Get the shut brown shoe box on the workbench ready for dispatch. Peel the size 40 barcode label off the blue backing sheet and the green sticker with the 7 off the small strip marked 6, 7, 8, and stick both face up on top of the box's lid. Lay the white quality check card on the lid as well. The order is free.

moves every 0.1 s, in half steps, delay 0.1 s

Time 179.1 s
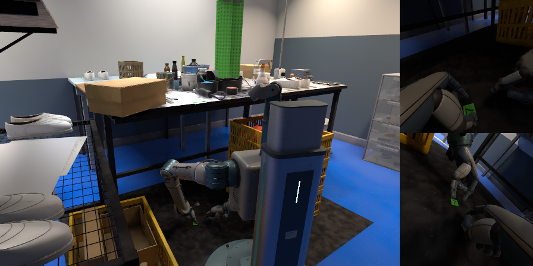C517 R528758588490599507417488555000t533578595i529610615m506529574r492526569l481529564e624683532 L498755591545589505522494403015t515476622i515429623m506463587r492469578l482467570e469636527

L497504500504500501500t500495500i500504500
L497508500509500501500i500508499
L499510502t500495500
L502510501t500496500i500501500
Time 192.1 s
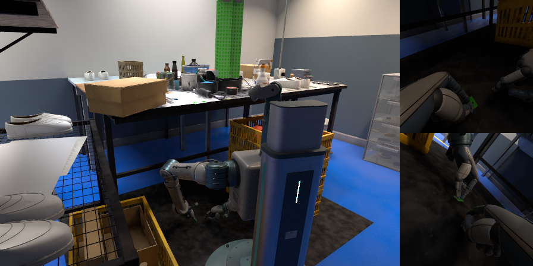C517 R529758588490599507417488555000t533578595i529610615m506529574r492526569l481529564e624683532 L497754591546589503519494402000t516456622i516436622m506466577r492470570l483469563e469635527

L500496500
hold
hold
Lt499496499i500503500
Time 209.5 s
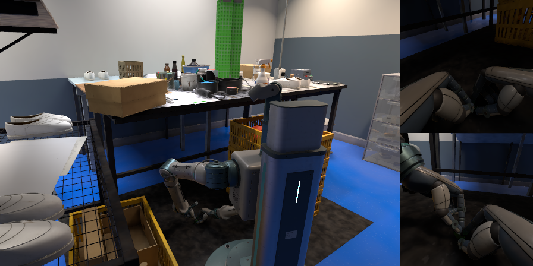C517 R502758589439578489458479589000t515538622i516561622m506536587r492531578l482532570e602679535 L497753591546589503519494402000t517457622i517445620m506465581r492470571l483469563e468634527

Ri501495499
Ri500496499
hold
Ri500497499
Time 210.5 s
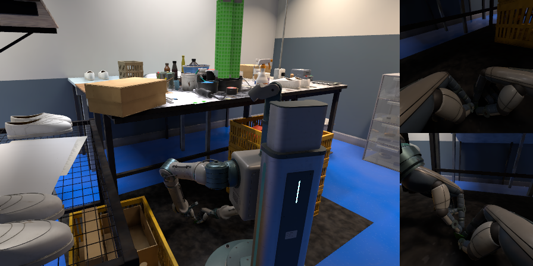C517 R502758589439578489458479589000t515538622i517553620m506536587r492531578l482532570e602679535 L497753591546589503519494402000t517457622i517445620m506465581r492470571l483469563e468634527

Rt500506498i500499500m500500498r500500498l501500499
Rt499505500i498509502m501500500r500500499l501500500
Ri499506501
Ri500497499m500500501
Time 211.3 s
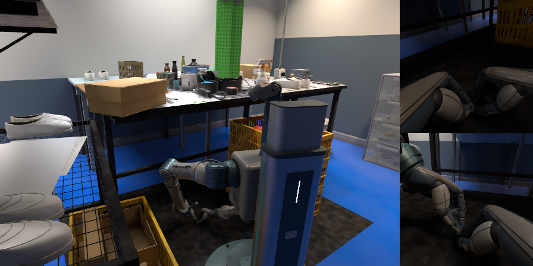C517 R502758589439578489458479589000t516541623i516560622m506537588r492531578l482532570e602679535 L497753591546589503519494402000t517457622i517445620m506465581r492470571l483469563e468634527

Ri501496499
Ri500497499m500499499
hold
Ri499507502
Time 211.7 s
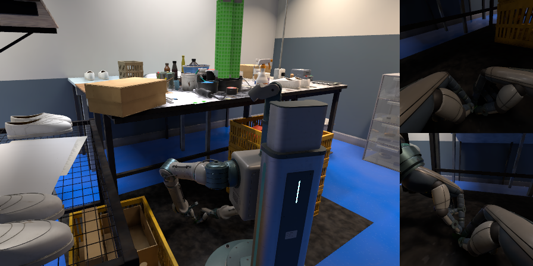C517 R502758589439578489458479589000t516541623i517556621m506538587r492531578l482532570e602679535 L497753591546589503519494402000t517457622i517445620m506465581r492470571l483469563e468634527

hold
hold
Ri500497499
hold
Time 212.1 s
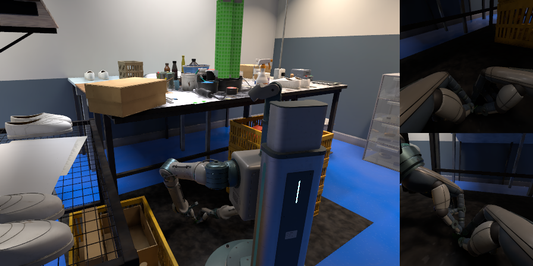C517 R502758589439578489458479589000t516541623i516562622m506538587r492531578l482532570e602679535 L497753591546589503519494402000t517457622i517445620m506465581r492470571l483469563e468634527

Ri500497499
Ri499505501
hold
hold
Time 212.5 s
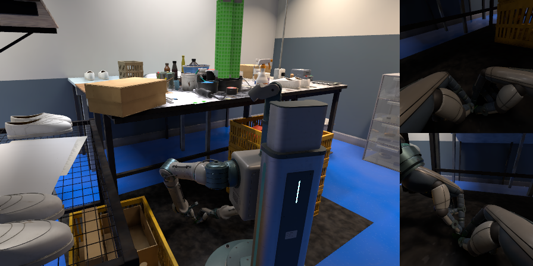C517 R502758589439578489458479589000t516541623i516563622m506538587r492531578l482532570e602679535 L497753591546589503519494402000t517457622i517445620m506465581r492470571l483469563e468634527

Ri500499500
Ri501496499
hold
Ri500497500
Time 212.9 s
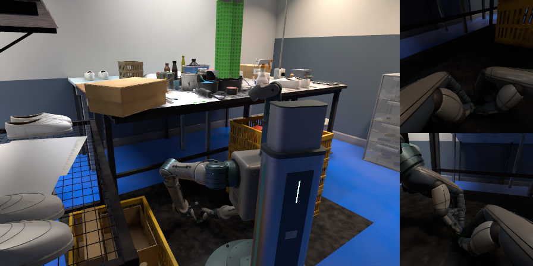C517 R502758589439578489458479589000t516541623i516560622m506538587r492531578l482532570e602679535 L497753591546589503519494402000t517457622i517445620m506465581r492470571l483469563e468634527

Ri499504501
Ri499504501
Ri500497500
Ri501496499
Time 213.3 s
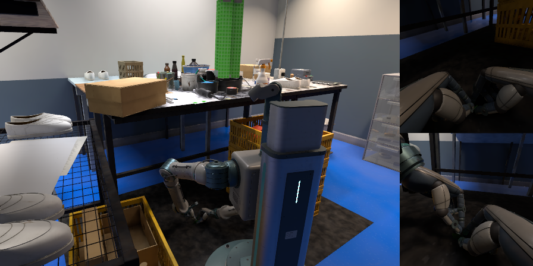C517 R502758589439578489458479589000t516541623i516563622m506538587r492531578l482532570e602679535 L497753591546589503519494402000t517457622i517445620m506465581r492470571l483469563e468634527

Ri501495499
Ri500497499
Ri499505501
hold
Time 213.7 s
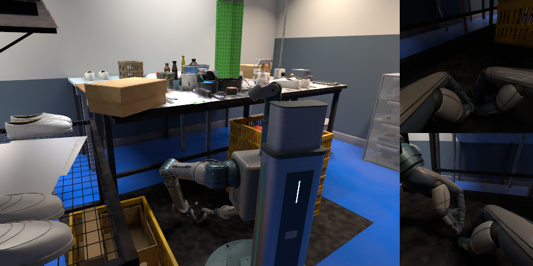C517 R502758589439578489458479589000t516541623i516558621m506538587r492531578l482532570e602679535 L497753591546589503519494402000t517457622i517445620m506465581r492470571l483469563e468634527

hold
Ri500497500
hold
Ri501495499
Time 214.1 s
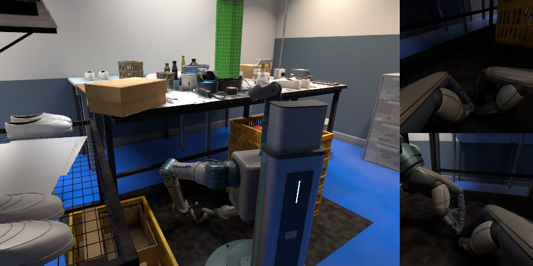C517 R502758589439578489458479589000t516541623i516561622m506538587r492531578l482532570e602679535 L497753591546589503519494402000t517457622i517445620m506465581r492470571l483469563e468634527

Ri501495499
hold
hold
Ri500496499
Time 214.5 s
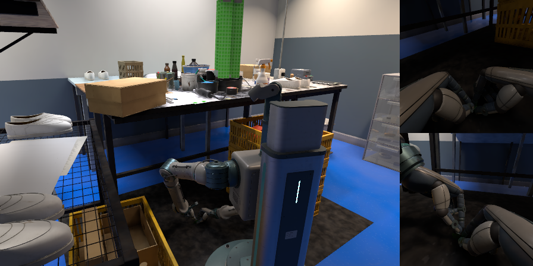C517 R502758589439578489458479589000t516541623i517556621m506538587r492531578l482532570e602679535 L497753591546589503519494402000t517457622i517445620m506465581r492470571l483469563e468634527

Rt500507497
Rt500512495i501493498m500498497r500499497l501500498
Rt501515494i502491497m501498496r500499496l502499496
Rt501513495r500499496
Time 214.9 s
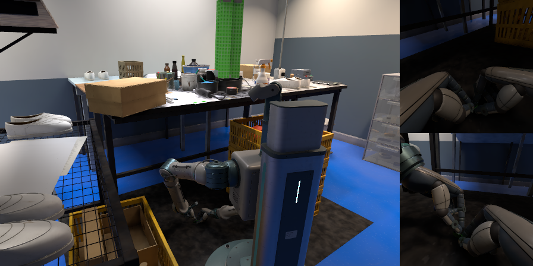C517 R502758589439578489458479589000t516542623i517553620m506537586r492531576l482532568e602679535 L497753591546589503519494402000t517457622i517445620m506465581r492470571l483469563e468634527

Rt500514495i501491497m501498496r500499496l502499496
R499500502m500498496r500499496l501499496
Rm500498496r500499496l501499496
R500500500m500498496r500499496l501499496
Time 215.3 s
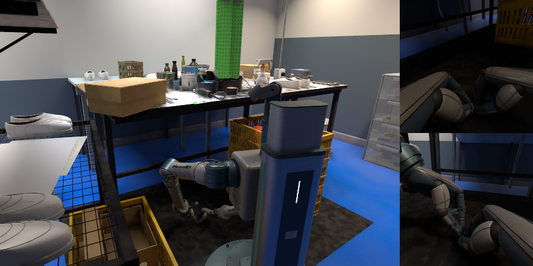C517 R501758589439578489458479589000t516542623i517552620m506537585r492530572l483530563e602679536 L497753591546589503519494402000t517457622i517445620m506465581r492470571l483469563e468634527

Rm500498496r500499496l501500497
hold
Rt501514494m500498496r500499496l500501498
hold
Rm501498496r500500496
Rm501498496l500501499
hold
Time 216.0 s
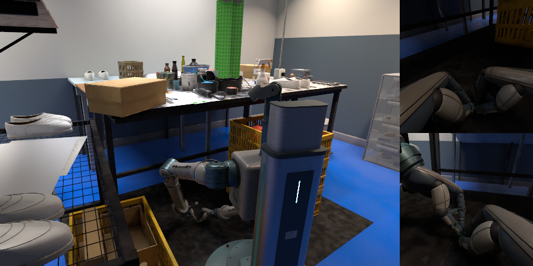C517 R502758589439578489458479589000t516542623i517552620m506537582r492528566l483531558e602679536 L497753591546589503519494402000t517457622i517445620m506465581r492470571l483469563e468634527

Rm500499496r500500497
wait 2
Rm500499496l501500500
hold
Rt501517493i502488496m500499496
Rt502520491i503485494m501499496
Rt502521490
Rm500499497
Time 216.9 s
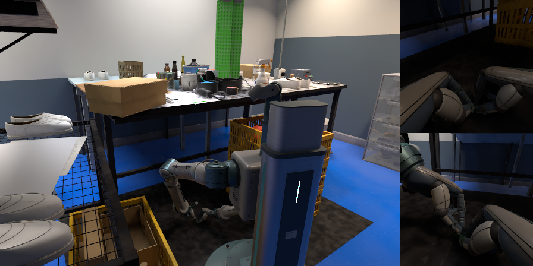C517 R502758589439578489458479589000t516543623i517552620m507536576r492528564l483531556e602679536 L497753591546589503519494402000t517457622i517445620m506465581r492470571l483469563e468634527

Rm500499497
hold
hold
Rm500498498
hold
hold
Rm501499497
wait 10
L500498500
hold
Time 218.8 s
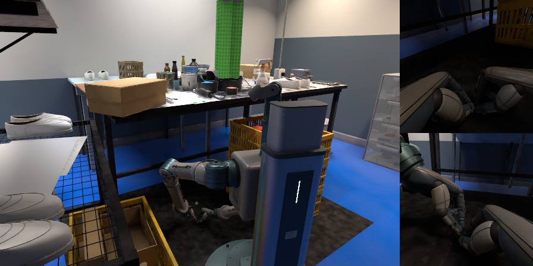C517 R502758589439578489458479589000t516543623i517552620m507534572r492528564l483531556e602679536 L497753591546589503519494402000t517457622i517445620m506465581r492470571l483469563e468634527

L497496500
hold
L497496500
L500496500
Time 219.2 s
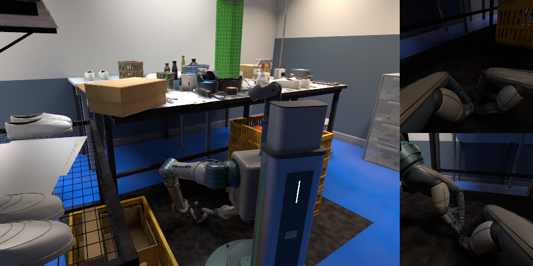C517 R502758589439578489458479589000t516543623i517552620m507534572r492528564l483531556e602679536 L497753591546589503519494402000t517457622i517445620m506465581r492470571l483469563e468634527

L500494500
L497494500
L496494502
L497494500
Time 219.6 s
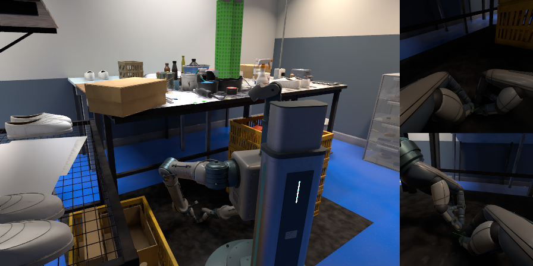C517 R502758589439578489458479589000t516543623i517552620m507534572r492528564l483531556e602679536 L496751591546589503519494402000t517457622i517445620m506465581r492470571l483469563e468633527

L497492500
L494490501
L494486501
L494482501
